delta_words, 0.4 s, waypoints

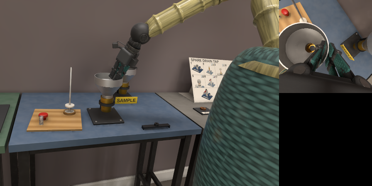R -78 244 976, -39 89 24, 49 -2 87, 11. Camera 1215, 4 30 95, 99 -13 0

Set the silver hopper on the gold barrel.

R right 2 away 2 tipnear 1 tipleft 1 close 11
